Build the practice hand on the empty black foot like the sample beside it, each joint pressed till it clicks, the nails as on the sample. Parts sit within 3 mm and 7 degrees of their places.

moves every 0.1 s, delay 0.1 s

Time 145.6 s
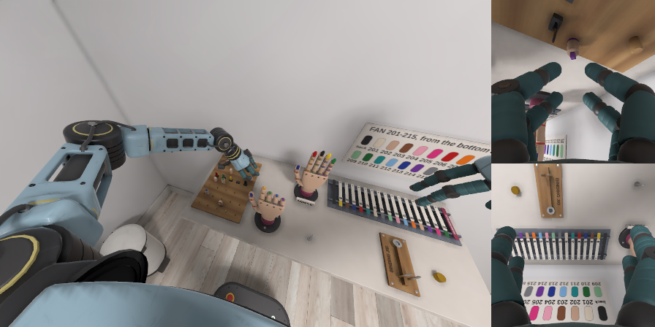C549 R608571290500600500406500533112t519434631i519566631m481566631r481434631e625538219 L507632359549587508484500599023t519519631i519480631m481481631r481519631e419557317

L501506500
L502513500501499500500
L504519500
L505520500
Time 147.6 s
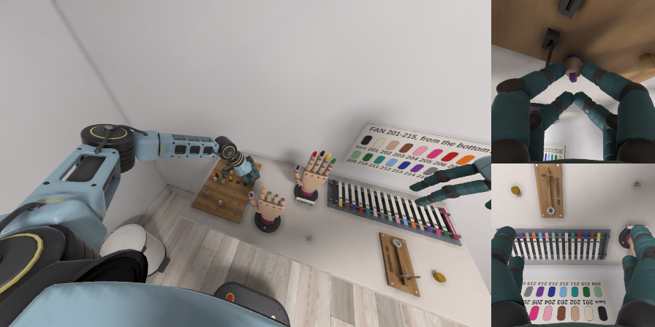C549 R608571290500600500406500533112t519434631i519566631m481566631r481434631e625538219 L510641360549587509483499599012t519514631i519486632m481494632r481507631e424560318

Lt500473484i500539472m500536470r500464471
Lt500471482i500541468m500538466r500462467
Li500541468
Lt500473484r500463468
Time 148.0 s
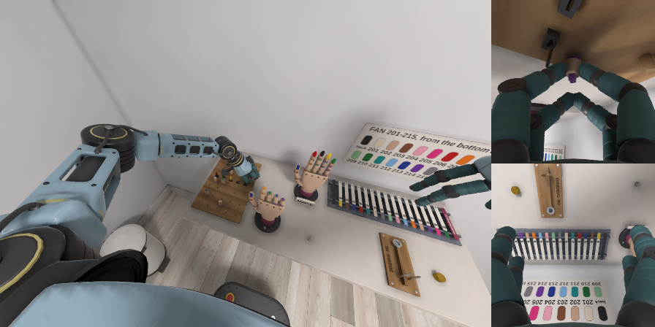C549 R608571290500600500406500533112t519434631i519566631m481566631r481434631e625538219 L510641360549587509483499599008t519512630i519488631m481496630r481505630e424560318

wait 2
L499492499t500468478i500547457m500543456r500458457
L500482498500502500500t500467476i500548454m500544453r500457454
L502466494499505500500t500466476i500548453m500544452r500456454
L505453488499510500500
L508445480499514500500
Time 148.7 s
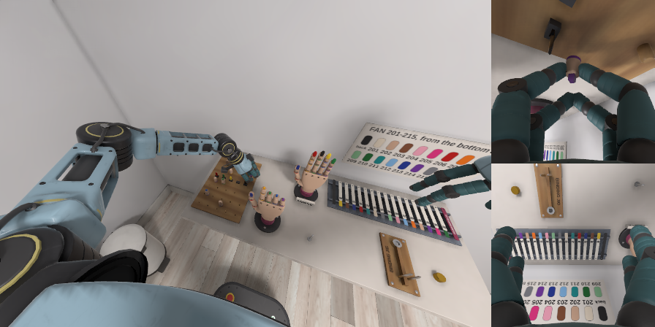C549 R608571290500600500406500533112t519434631i519566631m481566631r481434631e625538219 L510632358550587506488500599007t519511629i519488631m481496630r481505630e421557318

L511443473499517500500
L514445467499519500500
L516448463498521499500
L517452460498522499500
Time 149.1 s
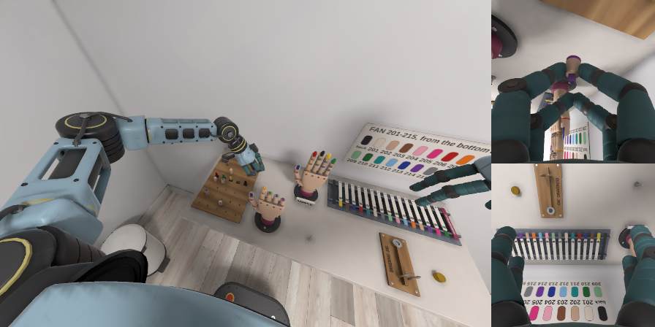C549 R608571290500600500406500533112t519434631i519566631m481566631r481434631e625538219 L515614349550587496508500600007t519511629i519488631m481496630r481505630e420551318

L518455457497523499500
L519457455498523499500
L521460452497523499500e518485506
L522463450497522499500e519486506
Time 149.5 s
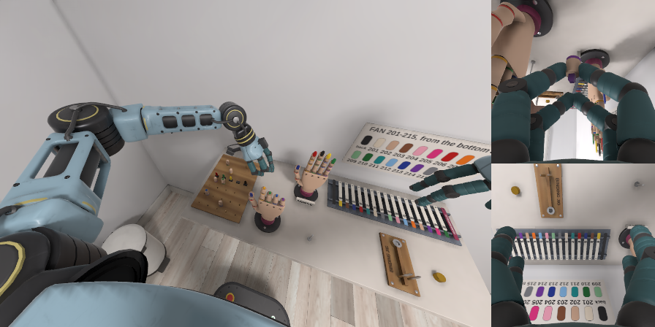C549 R608571290500600500406500533112t519434631i519566631m481566631r481434631e625538219 L521600334548586481533502594007t519511629i519488631m481496630r481505630e423546319

L523468448497521500500
L523477447498519499500
L521488449498516499500
L516504461498512499500
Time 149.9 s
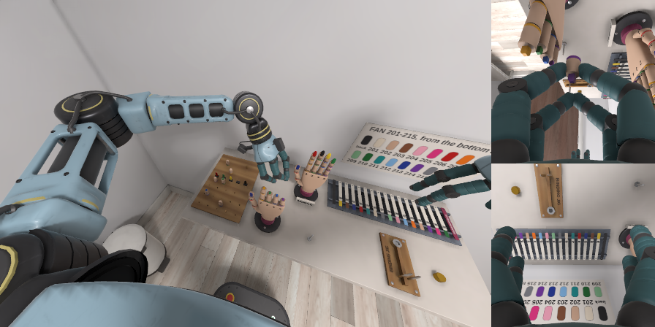C549 R608571290500600500406500533112t519434631i519566631m481566631r481434631e625538219 L529591317542585469553504585007t519511629i519488631m481496630r481505630e430543321

L510515475499508500500
L504516487
hold
hold
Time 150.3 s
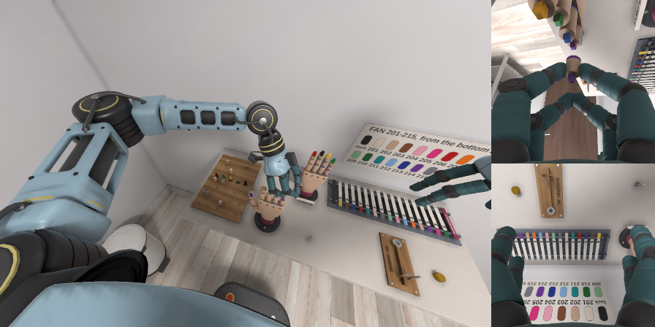C549 R608571290500600500406500533112t519434631i519566631m481566631r481434631e625538219 L531595310540585466559505581007t519511629i519488631m481496630r481505630e433545322

Lt500467477i500549452
hold
hold
L500503499502503505500
L501506499505505509500
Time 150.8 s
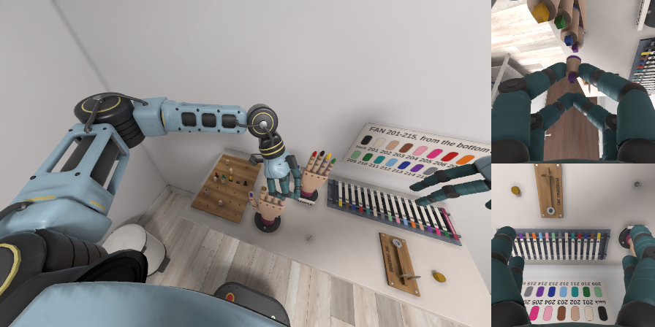C549 R608571290500600500406500533112t519434631i519566631m481566631r481434631e625538219 L531596310539585466559506581007t519511629i519488631m481496630r481505630e434545322

L502507499505505509500
L501506499
L500506499
L498507499
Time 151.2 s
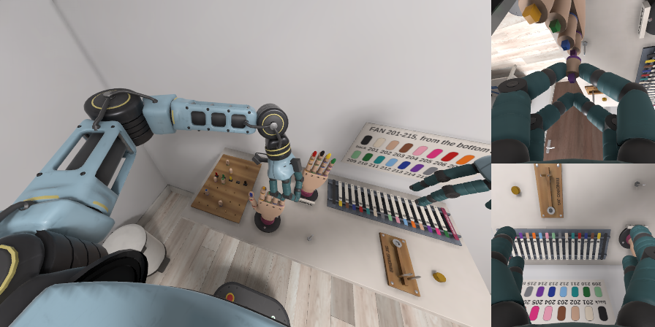C549 R608571290500600500406500533112t519434631i519566631m481566631r481434631e625538219 L532598310530590468562507578007t519511629i519488631m481496630r481505630e438543323

L498508499
L499508499
L500511499
L500513499
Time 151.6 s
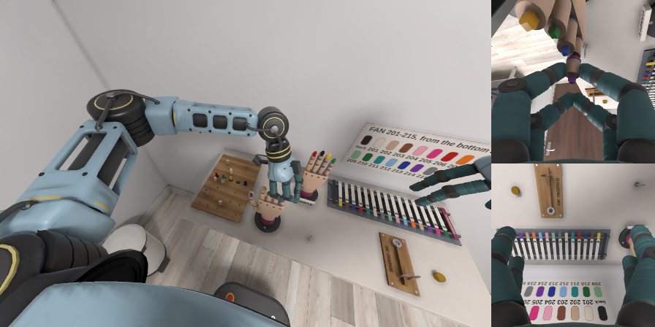C549 R608571290500600500406500533112t519434631i519566631m481566631r481434631e626538219 L532600310531590468562507578007t518511629i519488631m481496630r481505630e439544323

hold
L499511500
hold
hold
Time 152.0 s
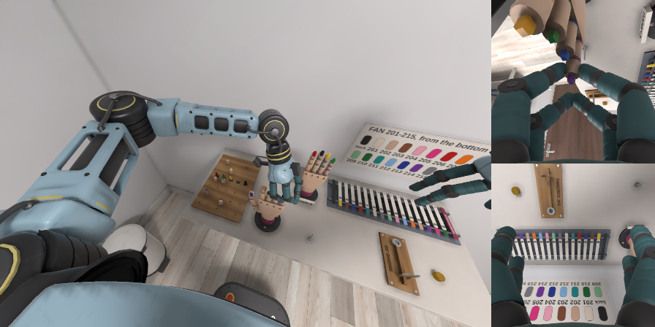C549 R608571291500600500406500533112t519434631i519566631m481566631r481434631e626538220 L532601311530590468562507578007t518511629i519488631m481496630r481505630e440545323

hold
L498504500498500497500
L497501501496500495500
L497499501495500493500
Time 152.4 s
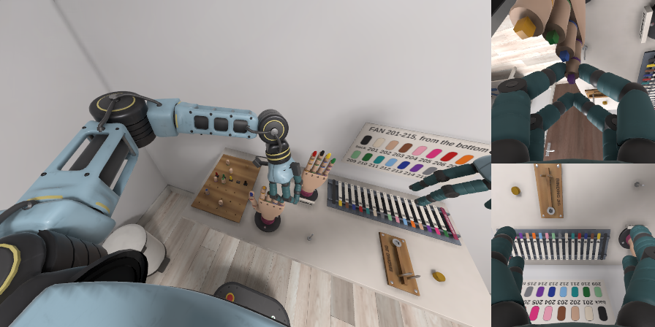C549 R608571291500600500406500533112t519434631i519566631m481566631r481434631e625538220 L532601311533588466562507578007t518511629i519488631m481496630r481505630e438545323

L497497501495500493500t500474484i500542468m500538467r500463468
Lt500490496i500517493m500515492r500485492
L498498500498500497500t500501500i500499500m500499500r500501500
Lt500503500i500497500m500497500r500503500
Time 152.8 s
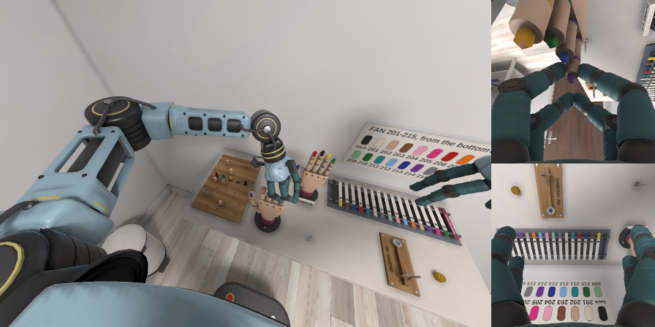C549 R608571290500600500406500533112t519434631i519566631m481566631r481434631e625538219 L532600311537585463562507578011t518513629i519485632m481494631r481507630e435547322

Lt500505500i500496500m500495500r500505500
Lt500507501i500496499m500489500r500509500
Lm500489500r500509500
Lt500502501i500499499
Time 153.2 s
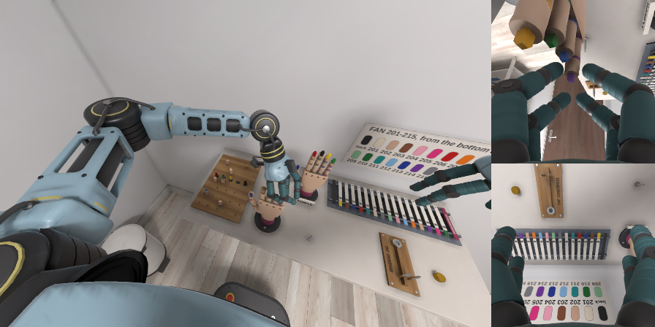C549 R608571290500600500406500533112t519434631i519566631m481566631r481434631e625538219 L531600311537585463562507578022t518519630i519481631m481484631r481515630e435547322

L499498499r500504501
L499487499
L497475501500501500500
L490461506500502499500r500501500
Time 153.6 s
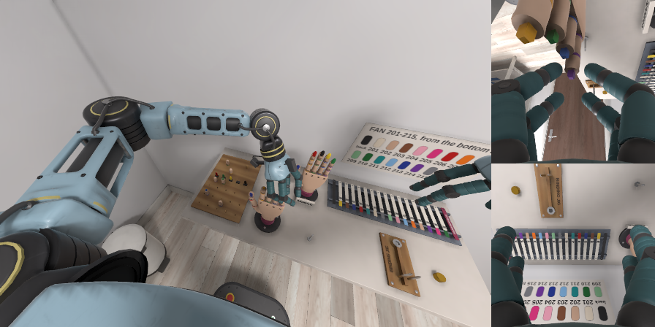C549 R608571290500600500406500533112t519434631i519566631m481566631r481434631e625538219 L531597311537585463563507578021t518519631i519482631m481482631r481518631e435546322

L481456514500503499500t500502501i500498501m500498501r500502500
L468467525500503498500
L458485533500504498500m500498500
L452506538500504498500i500499500e468506491
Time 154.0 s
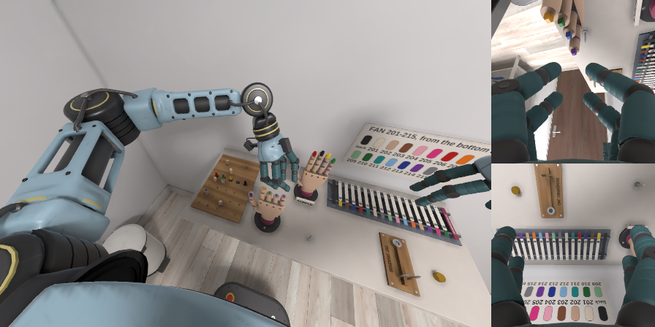C549 R608571290500600500406500533112t519434631i519566631m481566631r481434631e625538219 L521586319538584462566505575024t518520631i519480631m481480631r481520631e428543321

L451519538500505498500
L453528538500505498500
L454534536500506498500
L456537535500506498500
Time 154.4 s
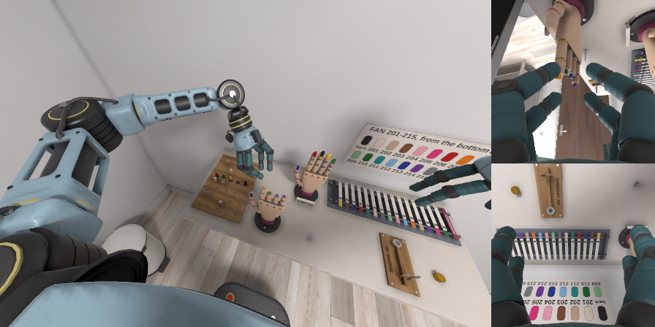C549 R608571290500600500406500533112t519434631i519566631m481566631r481434631e625538219 L506595332538583459570503571025t518520631i519480631m481480631r481520631e419548317

L457539534500506498500
L458540533500505499500
L459542532501505499500
L459543531501505499500
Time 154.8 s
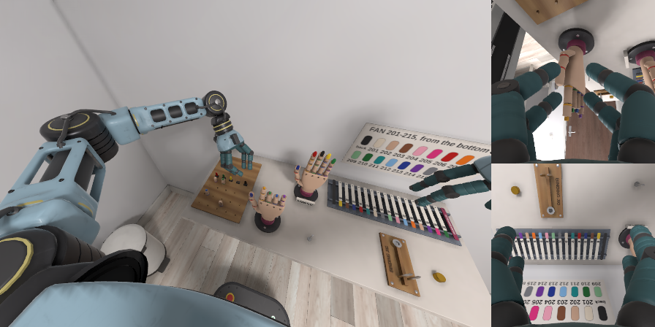C549 R608571290500600500406500533112t519434631i519566631m481566631r481434631e626538219 L492609343537582456575502566025t518520631i519480631m481480631r481520631e416553316

L460544530501505499500
L462544529501504499500
L466543526501503499500
L473539521501502499500
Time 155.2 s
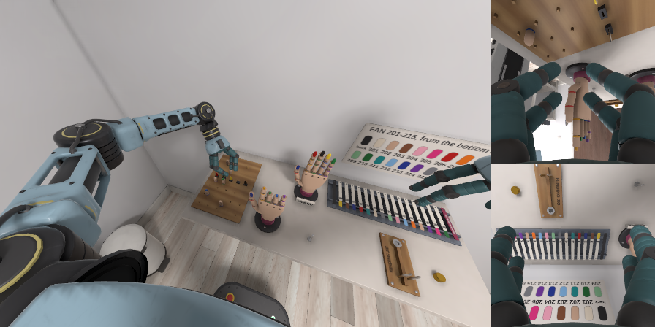C549 R608571290500600500406500533112t519434631i519566631m481566631r481434631e626538219 L480623353536581454578501563025t518520631i519480631m481480631r481520631e418559316

L479532515501502500500
L488521508
hold
hold
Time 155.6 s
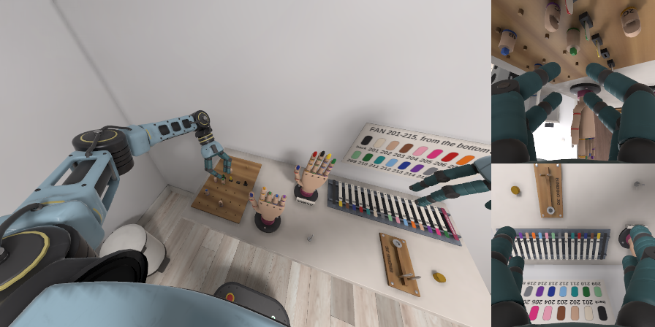C549 R608571290500600500406500533112t519434631i519566631m481566631r481434631e626538219 L476630356536581454579500562025t518520631i519480631m481480631r481520631e421563317

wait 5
L500499499
hold
hold
L501506497
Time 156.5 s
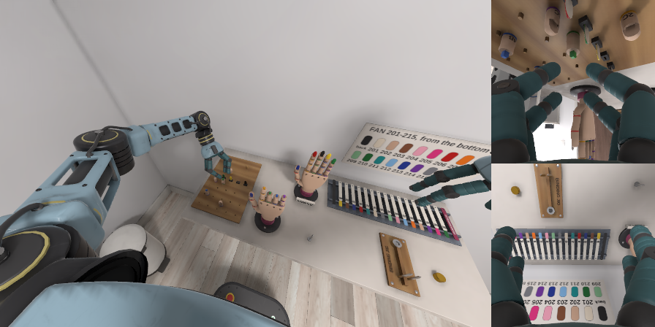C549 R608571290500600500406500533112t519434631i519566631m481566631r481434631e626538219 L476630356535582454579500562025t518520631i519480631m481480631r481520631e421563317

L503513495
L504519494
L504521494
L504518494
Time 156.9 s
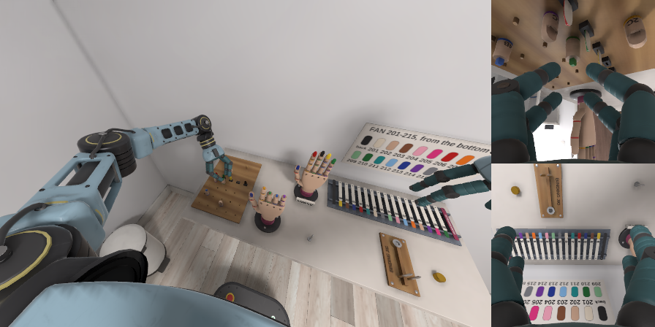C549 R608571290500600500406500533112t519434631i519566631m481566631r481434631e626538219 L477636355535582454579500562025t518520631i519480631m481480631r481520631e422565317

L503514495
L501508496
hold
hold
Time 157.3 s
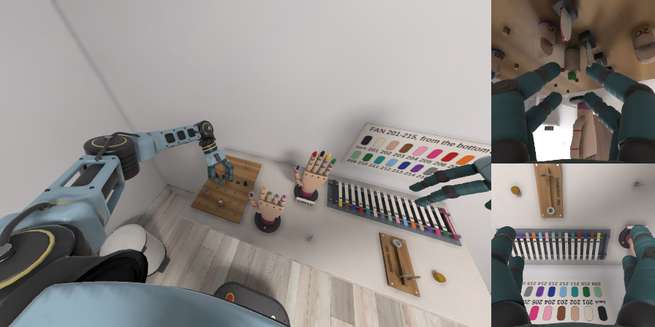C549 R608571290500600500406500533112t519434631i519566631m481566631r481434631e626538219 L478639354535582454579500562025t518520631i519480631m481480631r481520631e423566316

Lt500494500i500506500m500504500r500494500
hold
Lt500494500m500504501
Lt500494500i500506500m500504501r500494500
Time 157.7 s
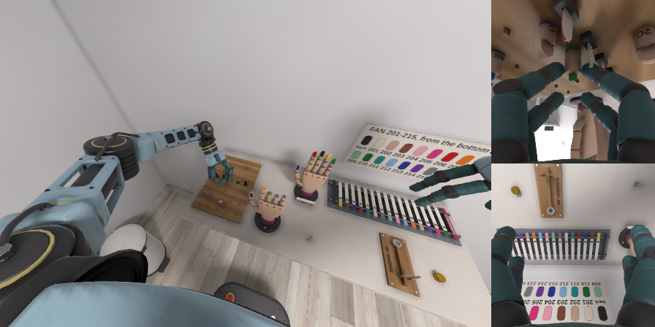C549 R608571290500600500406500533112t519434631i519566631m481566631r481434631e626538219 L478639354535582454579500562015t518515632i519484632m481483631r481515631e423566316

Lt500499500i500501500m500505500r500494500
Lt500500499m500506499
Lm500506500r500494500
Li500501499m500506500r500494500
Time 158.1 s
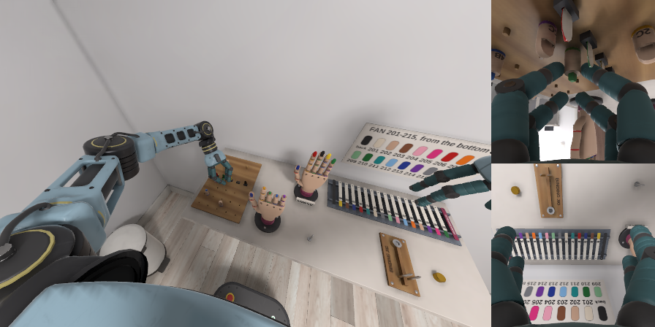C549 R608571290500600500406500533112t519434631i519566631m481566631r481434631e626538219 L478639354535582454579500562015t518515631i519484632m481489631r481509631e423566316

Lm500505500
Lm500506500
Lt500488495i500519492m500516491r500484491
Lt500478489i500534481m500530479r500469478
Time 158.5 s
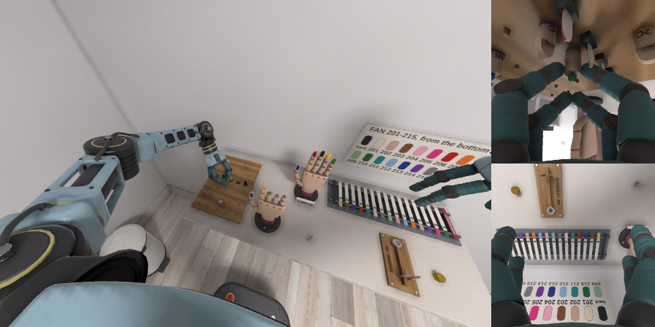C549 R608571290500600500406500533112t519434631i519566631m481566631r481434631e626538219 L478639354535582454579500562013t518514631i519485631m481494631r481506632e423566316

Lt500471482i500543469m500539466r500460465
Lt500472483m500537468
Li500542469r500462466
Lt500474485
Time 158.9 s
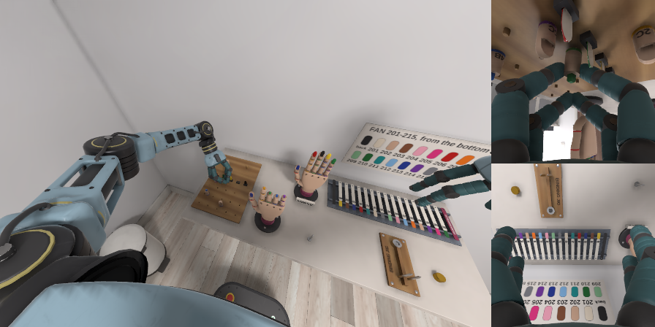C549 R608571290500600500406500533112t519434631i519566631m481566631r481434631e626538219 L478639354535582454579500562010t518512629i519486631m481495630r481504630e423566316

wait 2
L500495499t500468479i500548457m500542457r500457455
L501489498t500467477i500549454m500543454r500456452
L508475492m500543453r500456451e492486500
L516462484i500549453
L525452476499501500500
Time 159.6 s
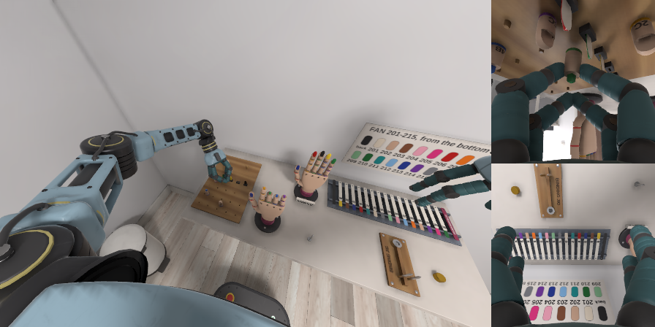C549 R608571290500600500406500533112t519434631i519566631m481566631r481434631e626538219 L480633352535582455579500562009t518512629i519486631m481495630r481504630e420563316

L530447470
L533445468498501501500
L534445467498501501500
L535445466498502501500
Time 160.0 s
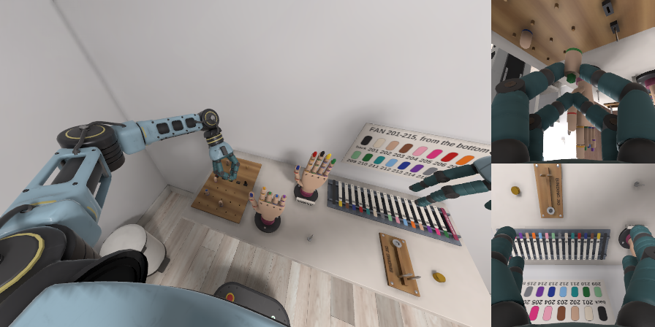C549 R608572290500600500406500533112t519434631i519566631m481566631r481434631e626538219 L489617344534582454579501561009t518512629i519486631m481495630r481504630e417556316

L535446465497502501500
L536448464497502501500e512480507
L537449464
L539451463498501501500
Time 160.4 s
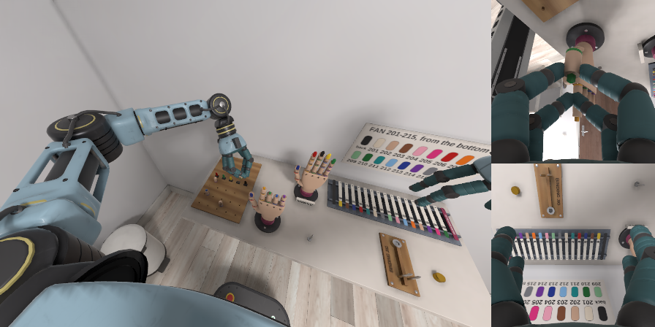C549 R608571290500600500406500533112t519434631i519566631m481566631r481434631e625538219 L503597331532581451580504560009t518512629i519486631m481495630r481504630e419549318

L540455462498501501500
L542466460498502501500
L541480460
L531501469498501500500
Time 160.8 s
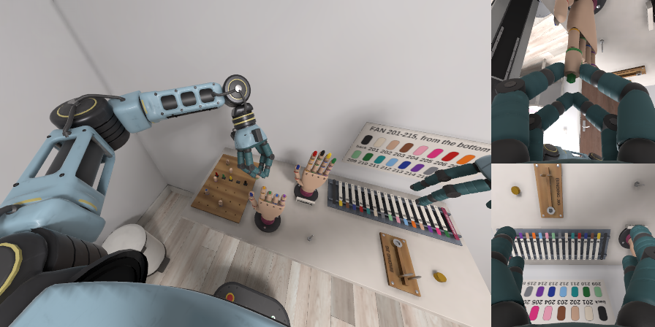C549 R608571290500600500406500533112t519434631i519566631m481566631r481434631e625538219 L517585318530581450581506558009t518512629i519486631m481495630r481504630e428544321

L518516481
L507519491
hold
hold
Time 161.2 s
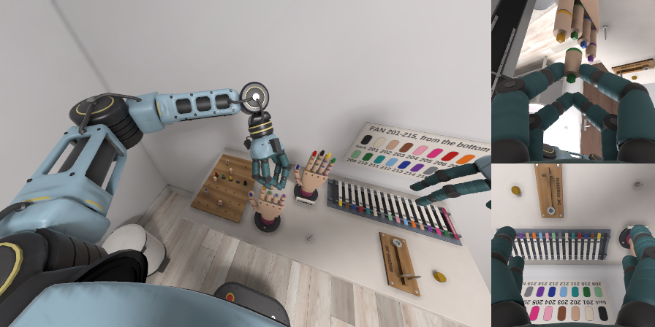C549 R608571290500600500406500533112t519434631i519566631m481566631r481434631e625538219 L521589313530580448581507558009t518512629i519486631m481495630r481504630e431546321

hold
hold
hold
hold
L498500500
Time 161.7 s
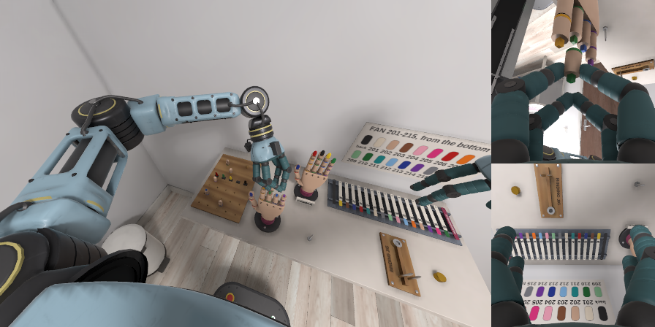C549 R608571290500600500406500533112t519434631i519566631m481566631r481434631e625538219 L521590313530580448581507558009t518512629i519486631m481495630r481504630e431547321

hold
Lt501468478i500549452
hold
hold
L499502499501501502500
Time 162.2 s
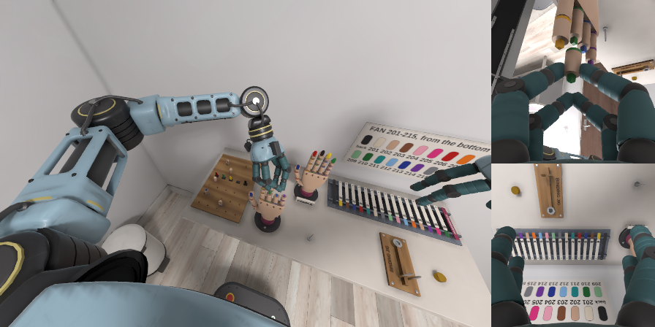C549 R608571290500600500406500533112t519434631i519566631m481566631r481434631e625538219 L521590314530580448581507558009t519512629i519486631m481495630r481504630e431547321

L499505498503502505500
L499506498
L499506498
L499506499
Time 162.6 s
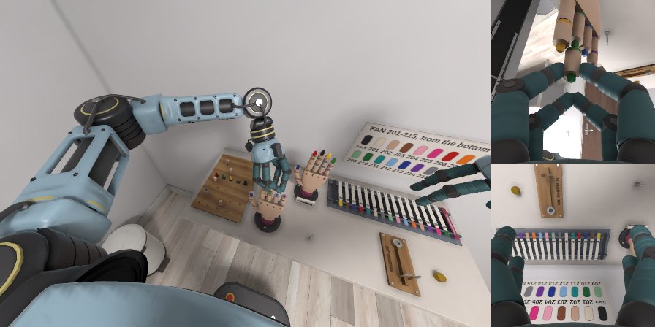C549 R608571290500600500406500533112t519434631i519566631m481566631r481434631e625538219 L521592313525583450582509557009t519511629i519486631m481495630r481504630e433546322

L499507499
L499508499
L499509499
L499511499
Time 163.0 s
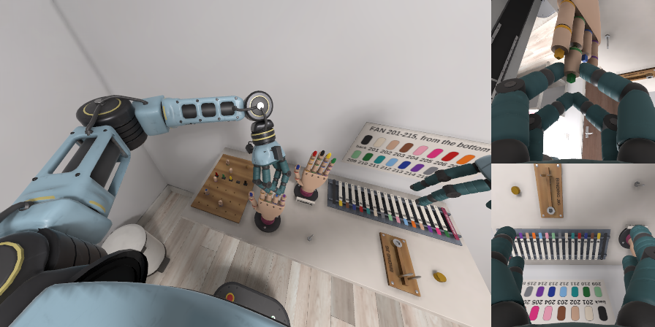C549 R608571290500600500406500533112t519434631i519566631m481566631r481434631e625538219 L521593313526583450582509557009t519511629i519486631m481495630r481504630e433547322

L499514499t499469479
hold
Lt500468478i500549454
hold
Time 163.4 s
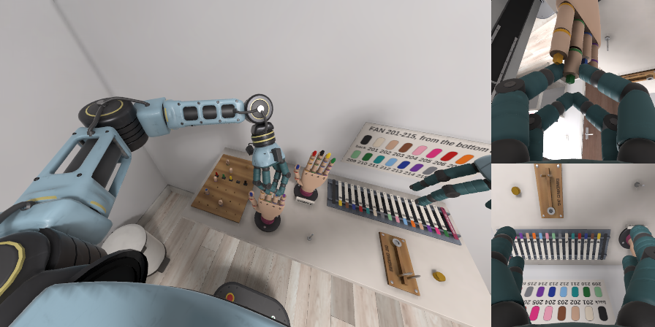C549 R608571291500600500406500533112t519434631i519566631m481566631r481434631e625538220 L522595314525583450582509557009t518511628i519486631m481495630r481504630e433548322

hold
L499504500498500499500
L498502501497500498500
L498499501496500497500
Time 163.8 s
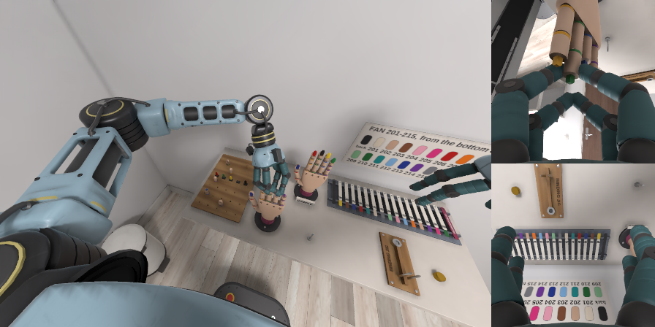C549 R608571291500600500406500533112t519434631i519566631m481566631r481434631e625538220 L521595314525583450582509557009t518511628i519486631m481495630r481504630e433548323

L497498501496500497500t500474485i500542469m500537468r500462466
L498498500t500491496i500517493m500515492r500484492
Lt500501500i500499500m500499500r500501500
Lt500503500i500497500m500497500r500503500
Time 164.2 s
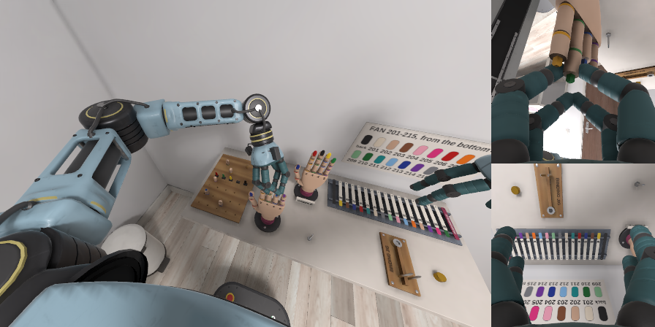C549 R608571290500600500406500533112t519434631i519566631m481566631r481434631e625538219 L521594314527580447582509556011t518512629i519484631m481494630r481505631e432549322

Lt500504500i500496500m500496500r500505500
Lt500508501i500495499m500489500r500512500
Lt500509502r500512500
Lt500503502i500499500m500491501
